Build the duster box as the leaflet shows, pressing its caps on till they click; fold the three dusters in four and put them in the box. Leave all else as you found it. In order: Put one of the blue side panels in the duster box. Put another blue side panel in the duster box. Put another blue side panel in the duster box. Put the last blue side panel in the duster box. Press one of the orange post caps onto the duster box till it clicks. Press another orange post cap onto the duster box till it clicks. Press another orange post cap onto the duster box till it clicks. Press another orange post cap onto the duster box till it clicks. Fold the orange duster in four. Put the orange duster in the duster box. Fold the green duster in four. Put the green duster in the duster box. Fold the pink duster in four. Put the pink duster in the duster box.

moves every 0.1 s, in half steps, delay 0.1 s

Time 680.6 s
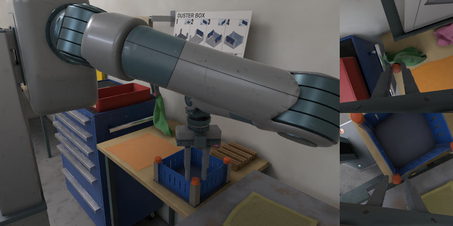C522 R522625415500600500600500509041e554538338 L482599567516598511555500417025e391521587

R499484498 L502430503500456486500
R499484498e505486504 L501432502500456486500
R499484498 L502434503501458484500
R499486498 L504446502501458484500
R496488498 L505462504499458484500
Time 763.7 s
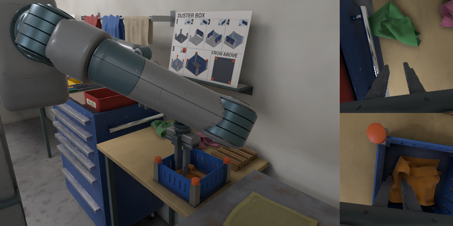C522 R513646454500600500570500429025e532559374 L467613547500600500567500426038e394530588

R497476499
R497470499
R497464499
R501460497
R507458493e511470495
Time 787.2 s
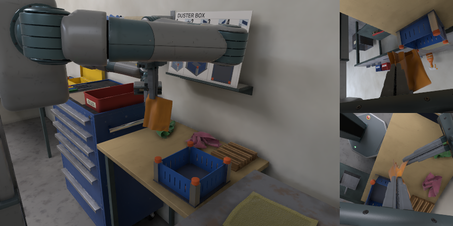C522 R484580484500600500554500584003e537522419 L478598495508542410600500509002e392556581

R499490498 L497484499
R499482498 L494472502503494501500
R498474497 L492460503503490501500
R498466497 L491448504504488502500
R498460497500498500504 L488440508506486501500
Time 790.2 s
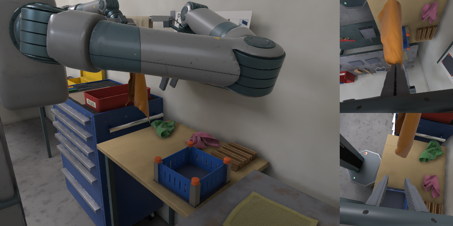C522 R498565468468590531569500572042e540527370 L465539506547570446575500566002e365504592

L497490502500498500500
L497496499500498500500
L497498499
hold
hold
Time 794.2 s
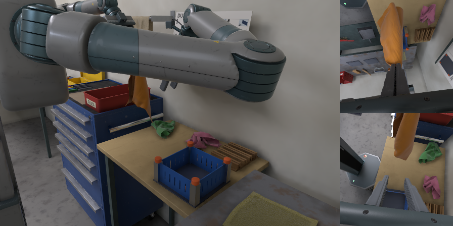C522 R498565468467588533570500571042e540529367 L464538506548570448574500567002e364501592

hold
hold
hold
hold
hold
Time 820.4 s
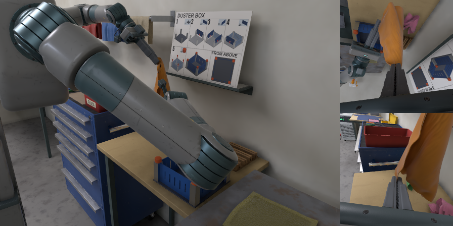C522 R483603500467548581592500538002e520575362 L488549510565571473538501593002e386502590

R493482486483494490500 L468516503499480516500
R492478481478492486500 L459522504498474518500
R491474477474490484500 L453526506497470524500e514482495
R492474474473490482500 L448528506497468524500e514482495
R492472474470490482500 L447528507496468527500e515480494
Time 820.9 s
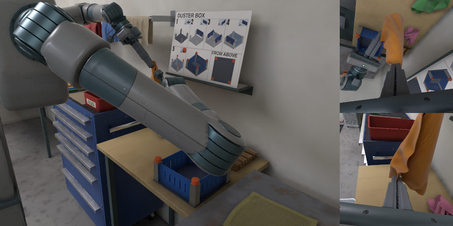C522 R482599497467561572590498543002e525570366 L481554511560578482522506597002e387500590

R492472474470490482500 L446530506496466527500e518482495
R490470475470490482500 L447530507496466527500
R490472475470490482500 L447530507496466527500
R489472474470490482500 L446530506495466525500
R491470472470490482500 L446530506495468525500
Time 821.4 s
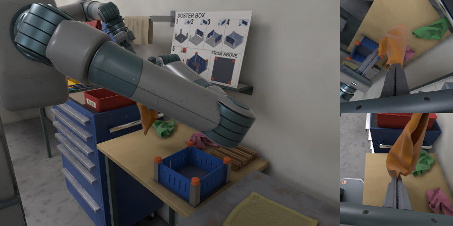C522 R480593492472578555587495550002e532559378 L470560513547588492496511599002e391497588

R491470472470490482500 L447530507495468525500
R492470474470490482500 L447530507496466527500
R492472474470490482500 L447530507496466527500
R492472474470490482500 L446530506496466527500e515492494
R492472474470490482500 L446528506496468527500
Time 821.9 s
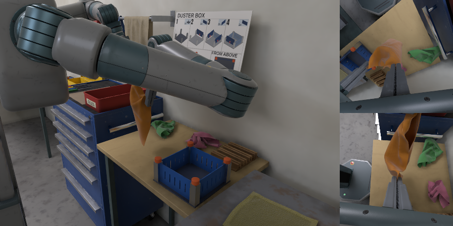C522 R479588487481591536582495557002e537548393 L459567514532595499470511595002e394496587

R492470474472490483500 L446528506495468525500
R491470472472490483500 L447528507495466525500
R491472472470490482500 L447530507495466525500
R490472475472490480500 L448530506496466527500
R491474477473490482500 L452528504497470524500
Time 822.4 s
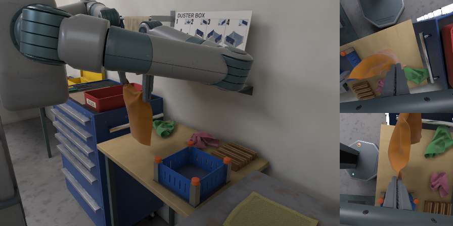C522 R477582481491598515578497563002e538536409 L448573516514599501447507584002e395496587

R493476478475492485500e493434558 L458524502497474521500
R495480482482494488500e497438538 L468516503499480516500
R495486486487496492500e498446526 L477510501498486511500
R498492489e500470510 L487504499499492506500
Re501486502 L493502497499496503500
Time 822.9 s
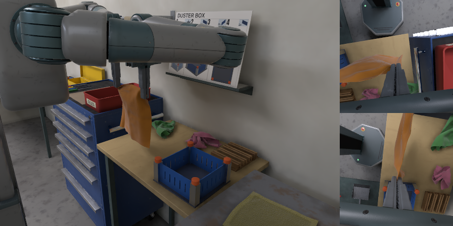C522 R476578478500600501574499567002e537523420 L441578517501600500434501575002e395498587

hold
hold
hold
hold
hold
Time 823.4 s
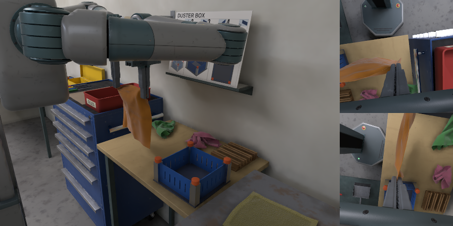C522 R476578478500600500574500567002e537521421 L441578517500600500433500574002e395499587

hold
L499498496
hold
hold
hold
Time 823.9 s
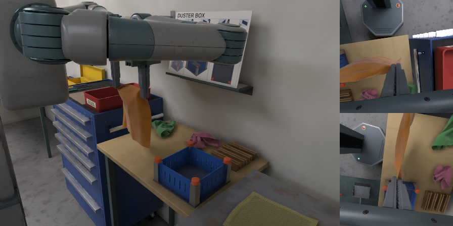C522 R476578478500600500574500567002e537521421 L441578517500600500433500574002e395499587

hold
hold
hold
hold
hold
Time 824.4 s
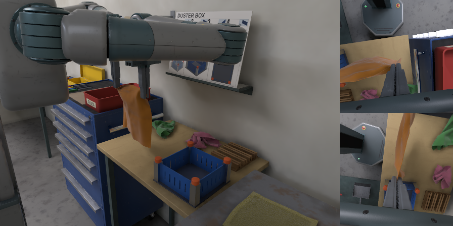C522 R476578478500600500574500567002e537521421 L441578517500600500433500574002e395499587

hold
hold
hold
hold
hold
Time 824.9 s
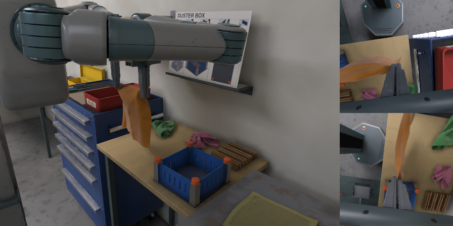C522 R476578478500600500574500567002e537521421 L441578517500600500433500574002e395499587

hold
hold
hold
hold
hold
R498502497 L499502496
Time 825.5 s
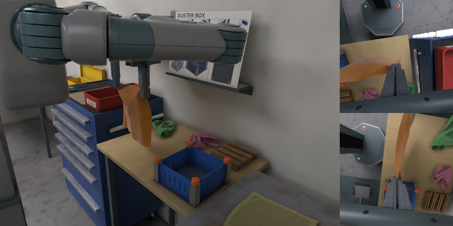C522 R476578478500600500574500567002e537521421 L441578517500600500433500574002e395499587

R498508497 L499508496
R498516497 L498518497
R498524497 L498526497
R498532497 L498536497
R497540495 L497544495
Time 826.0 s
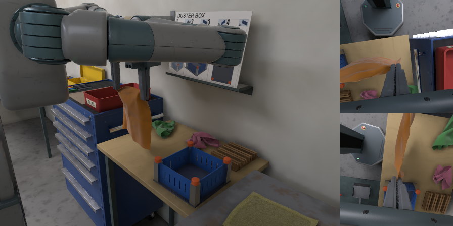C522 R476580478500600500574500567002e537523421 L441580517500600500433500574002e396501587

R497544495 L498548497
R498544497 L498548497e509530499
R500542500 L499546498
R504540502 L501544502
R509538506 L509540506
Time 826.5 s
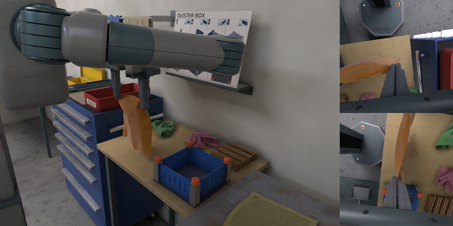C522 R476589478500600500574500567002e536529420 L440590517500600500433500574002e398507588

R515536511 L516538513
R521534517 L521536520
R525534519 L523534523
R526532521 L524530525
R529530521 L527528525
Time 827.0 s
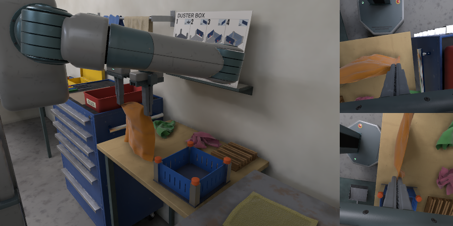C522 R479597481500600500574500567002e536534419 L444599520500600500433500574002e397513588

R531526525 L529526524
R531526525 L530526526
R531524525 L530524526
R531524525 L531524527e503506501
R531524527 L531524527
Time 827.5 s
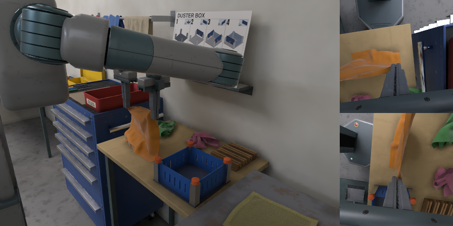C522 R486603486500600499574500567002e536537418 L450605526500600499433500574002e397517588

R531524527e496508505 L531524527
R530524526 L530524526
R529526524 L528526527
R529528524 L527528525
R529528524 L529528524
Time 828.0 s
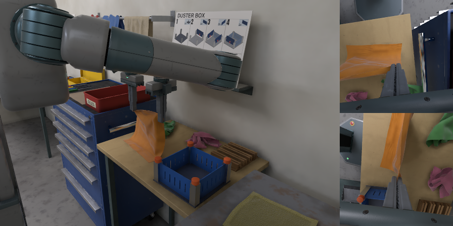C522 R492609492500600499574500567002e535539419 L456610532500600499433500574002e398518588

R527530522 L527530522
R528530520 L527530522
R525528519 L525528522
R524524517 L522524519
R517518515 L516518513
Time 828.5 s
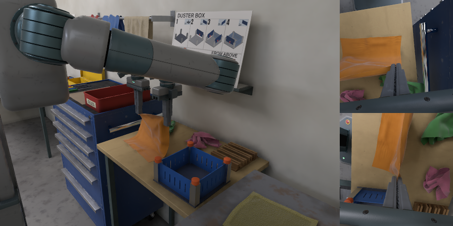C522 R498615497500600499574500567002e534542420 L462617537500600500433500574002e399522587

R511512509 L510512508
L505504504
hold
hold
L499498498
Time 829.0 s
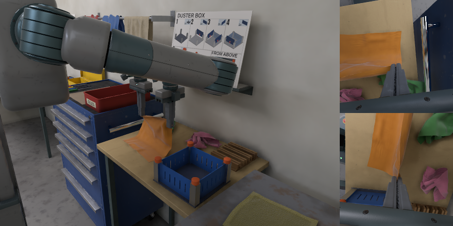C522 R501618500500600500574500567002e533543421 L465620539500600500433500574002e400524587

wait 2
R497500495 L498500497
R494502495 L494502495
R488508489500502500500 L488506489500502500500
R483512485 L484512487
R476516480500504500500 L479516483500502500500
R474520479 L476520483500502500500
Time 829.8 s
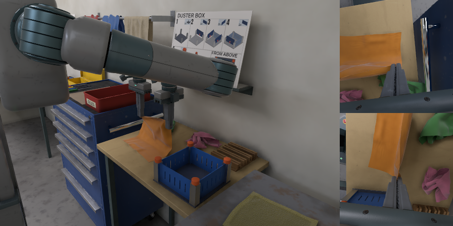C522 R499620498500600500575500567002e533544421 L464621538500600500434500575002e400524587

R473522478500504500500 L472522480500504500500
R471526476 L472524480
R473528478500504500500 L475524481500504500500
R473528478 L478526481
R475528478500504500500 L478526481500504500500
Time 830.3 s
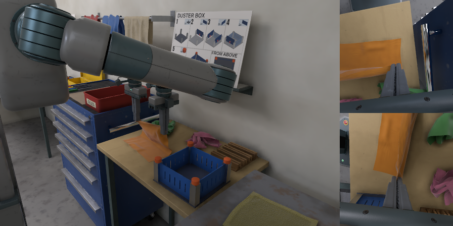C522 R494625494500600500576500565002e532549419 L458626535500600500435501576002e398528587

R475528478 L478528481e502518496
R476530480500504500500 L476528483500504500500e502516496
R475530481 L477530484
R478532481500504500500 L477530484500504500500
R476532480 L480530485
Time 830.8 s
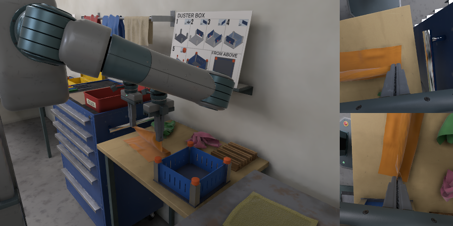C522 R489631490500600500578500563002e531554418 L454632532500600499437501578002e398532587

R478532481 L480530485
R478534481500502500500 L480532485503502501500
R479534483500504500500 L480532485
R480534485e492520496 L483532485500504500500
R483536485e492520496 L484534487
